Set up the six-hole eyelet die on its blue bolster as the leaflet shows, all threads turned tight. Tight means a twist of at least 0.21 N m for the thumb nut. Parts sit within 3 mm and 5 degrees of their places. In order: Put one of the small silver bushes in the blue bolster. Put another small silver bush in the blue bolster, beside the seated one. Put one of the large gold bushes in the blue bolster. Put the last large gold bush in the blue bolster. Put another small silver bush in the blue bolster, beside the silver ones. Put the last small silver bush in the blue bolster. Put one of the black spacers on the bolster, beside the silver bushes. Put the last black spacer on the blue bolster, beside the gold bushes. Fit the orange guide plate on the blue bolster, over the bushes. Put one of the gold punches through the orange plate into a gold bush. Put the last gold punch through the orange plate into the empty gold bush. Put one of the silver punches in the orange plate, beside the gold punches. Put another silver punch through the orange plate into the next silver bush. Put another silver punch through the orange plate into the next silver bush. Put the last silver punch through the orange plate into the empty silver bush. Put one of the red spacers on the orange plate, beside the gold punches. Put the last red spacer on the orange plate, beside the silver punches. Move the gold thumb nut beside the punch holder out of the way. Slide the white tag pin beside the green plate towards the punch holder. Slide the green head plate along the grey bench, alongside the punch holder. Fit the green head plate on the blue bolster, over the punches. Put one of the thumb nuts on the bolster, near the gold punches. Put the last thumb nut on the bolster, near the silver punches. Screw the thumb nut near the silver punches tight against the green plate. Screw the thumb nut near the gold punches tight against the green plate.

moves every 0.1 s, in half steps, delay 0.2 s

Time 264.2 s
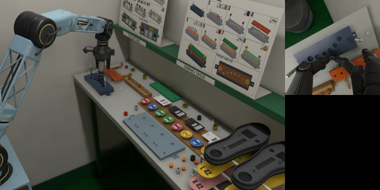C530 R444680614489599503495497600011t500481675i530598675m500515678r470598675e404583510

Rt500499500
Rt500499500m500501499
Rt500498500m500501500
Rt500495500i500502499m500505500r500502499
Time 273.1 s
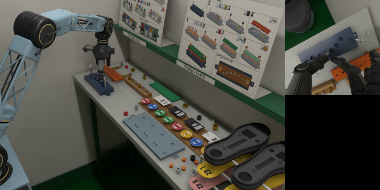C530 R444678612489599501495499600007t500474677i530613666m500504675r470614666e404584510

Ri500496502
Rt500508498i500504498m500504501r500503498
Rt500504498i500512492m500512502r500512492
Rt500501499i500517488m500517503r500517488
Rt500501499i500514489m500515502
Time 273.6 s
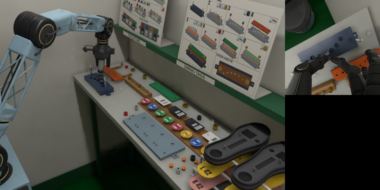C530 R444678612489599501495499600007t500474677i530607670m500505675r470608670e404584510

Ri500508493r500507494
Rt500504499
Ri500502498
Rt500507499i500504496
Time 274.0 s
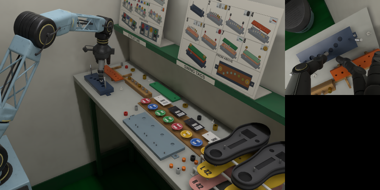C530 R444679613489599501495498600028t500471676i530623658m500522678r470624658e404584510

Rt500508499
hold
Rt500509498i500503497
Rt500510498
hold
Rt500511498
Rt500511498i500503497
Rt500512497
